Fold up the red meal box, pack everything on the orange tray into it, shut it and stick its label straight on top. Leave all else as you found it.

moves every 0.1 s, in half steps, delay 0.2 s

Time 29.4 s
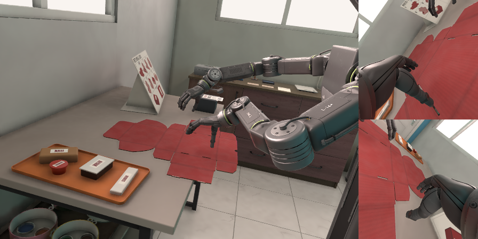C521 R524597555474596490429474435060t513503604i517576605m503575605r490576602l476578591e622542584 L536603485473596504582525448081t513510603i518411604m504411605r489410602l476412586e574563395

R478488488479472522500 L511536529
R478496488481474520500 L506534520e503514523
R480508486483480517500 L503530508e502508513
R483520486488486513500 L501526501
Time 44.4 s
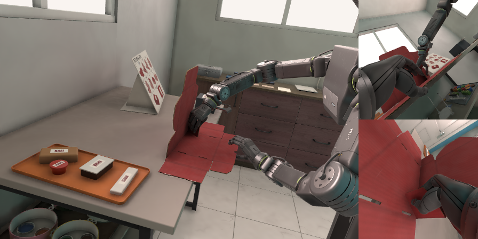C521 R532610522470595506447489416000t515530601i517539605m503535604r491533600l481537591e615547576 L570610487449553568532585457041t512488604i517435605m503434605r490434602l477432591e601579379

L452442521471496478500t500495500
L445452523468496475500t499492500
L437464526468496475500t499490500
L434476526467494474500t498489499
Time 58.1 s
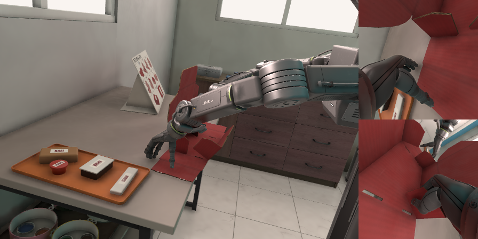C521 R532610522472596506447490416000t516530601i517540605m503535604r491533600l480539592e615547576 L501612451493597477565487425081t512511603i518411604m503411605r489410602l476412586e563528397

L529508487499492499500
L534508485499490499500
L535508486499488499500
L534506488499488499500
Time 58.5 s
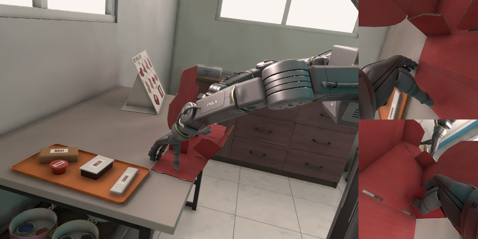C521 R532610522472596506447490416000t516530601i517540605m503535604r491533600l480539592e615547576 L505613449493597476567487427081t512511603i517409603m503409605r489410602l476412586e564528394

L527506489499490499500i501504502m502504501
L517506494i501505502
Li501506502m502505501
Li501507503m501505502
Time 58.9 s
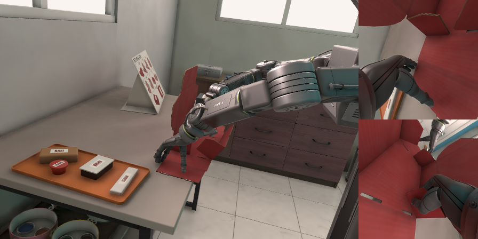C521 R532610522472596506447490416000t515530601i517540605m503536604r491533600l480539592e615547576 L510613447494597476572488432081t512511603i517407603m503408604r489410602l476412586e565528390

Lm501505502
L503506497i501506502
L503504497i501506502m502505501
R500516500 L503494494i501506502m502506501
R500518500 L500482492
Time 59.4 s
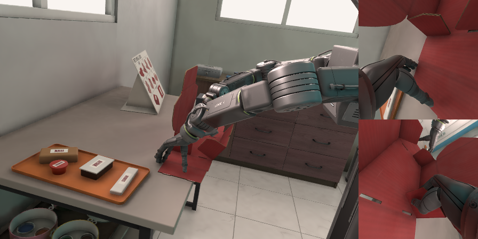C521 R532610522471596506447490416000t515530601i517540605m503536604r491533600l481539592e615547576 L510613447494597476572488432081t512511603i517410604m503409605r489410602l476412586e565528389

R500520500 L498468490500500500500m500502500
R500522500 L496458490m499497499
R500524500 L496456493i500497499
R501526499 L494462494i499496499
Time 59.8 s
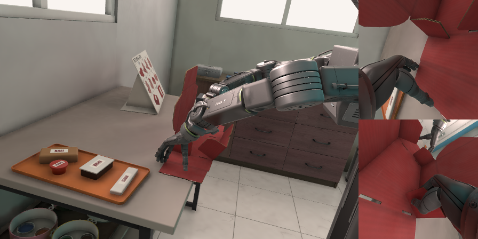C521 R532610522471595506447490416000t515530601i517540605m503536604r491533600l481539591e615547576 L511610446495597476572487432081t512511603i518415606m505414606r489410602l476412586e566526388

L496476496500500500500i499496499
hold
hold
Lm500499500
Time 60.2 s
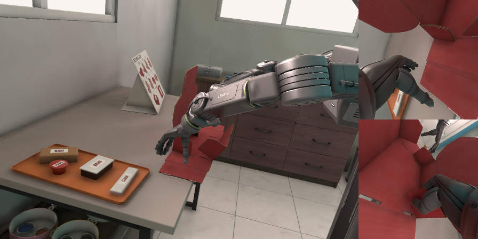C521 R532610522471595506447489416000t515530601i517540605m503536604r491533600l481539591e615547576 L510604445494597476572488432081t512511603i518412604m504411605r489410602l476412586e567523386

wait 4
L496502502
hold
hold
hold
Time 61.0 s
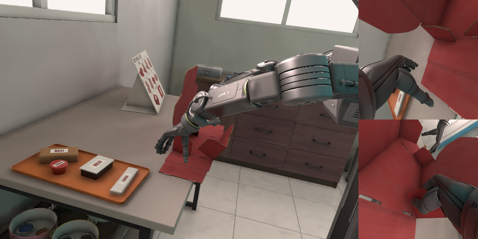C521 R532610522471595506447489416000t515530601i517540605m503536604r491533600l481539591e615547576 L510603445494597476572488432081t512511603i517411604m504410605r489410602l476412586e567523385

L510502501510494501500
L525504499520486502500
L547508497527480504500
L562512496533476503500
L566512497537476505500
